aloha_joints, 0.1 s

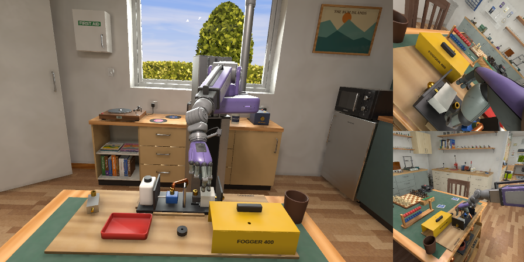R joints 35 72 47 27 -39 -44, 583 -288 397, 4 -2 -100, 99 -12 4, 68, tips 15 6 122, 24 89 123, 6 89 123, -9 32 79, -18 32 70. Torso joints 706. Base. Camera 1175 -510 758, -92 29 -28, 29 96 5
[0.605, 1.257, 0.047, 0.469, -0.677, -0.767, 0.73, 0.015, 0.006, 0.122, 0.024, 0.089, 0.123, 0.006, 0.089, 0.123, -0.009, 0.032, 0.079, -0.018, 0.032, 0.070, 0.706, 0.000, 0.000, 0.000]

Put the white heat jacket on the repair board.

[0.544, 1.245, 0.049, 0.289, -0.627, -0.462, 0.75, 0.015, 0.005, 0.122, 0.024, 0.090, 0.123, 0.006, 0.090, 0.123, -0.009, 0.031, 0.078, -0.018, 0.032, 0.071, 0.706, 0.000, 0.000, 0.000]
